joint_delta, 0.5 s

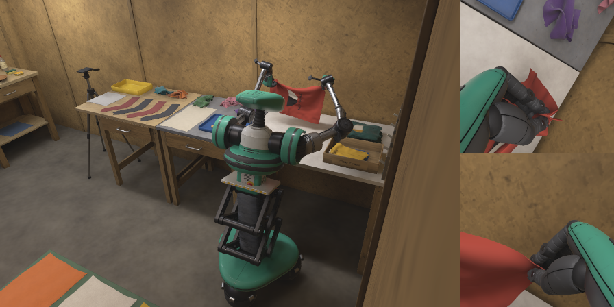R joints 108 41 -59 81 59 -63 34, 730 -181 326, 45 18 -88, 88 8 47, 0, tips 14 44 124, 22 51 126, 3 47 125, -13 47 121, -27 49 109. L joints 96 -1 -11 68 2 -114 163, 728 172 335, 92 -19 -35, 25 -41 88, 0, tips 16 -41 124, 22 -52 126, 5 -49 126, -13 -47 121, -27 -49 109. Torso joints 141. Base. Camera -1386 -656 1164, 74 42 -53, 46 -88 -5

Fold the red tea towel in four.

R500500500500500500500501t504529485i497481491m501491495l500500500 L500500500500500500500501t504471485i496521490m500508495l500500500
